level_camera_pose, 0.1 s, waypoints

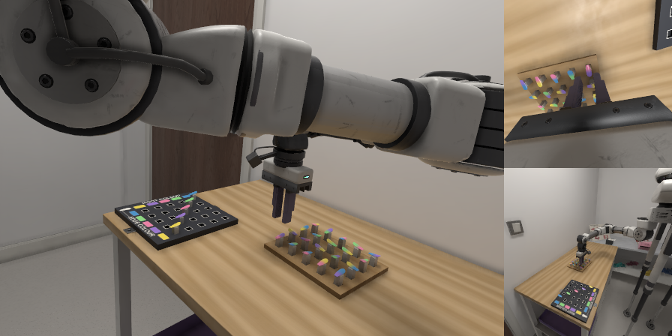R 94 292 667, 1 100 0, -62 0 78, 22. Base. Camera 382, 2 27 96, 100 -9 0
R523573417501600500438500578022 B500500500

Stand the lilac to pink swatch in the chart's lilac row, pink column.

R524584418501600500438500578022
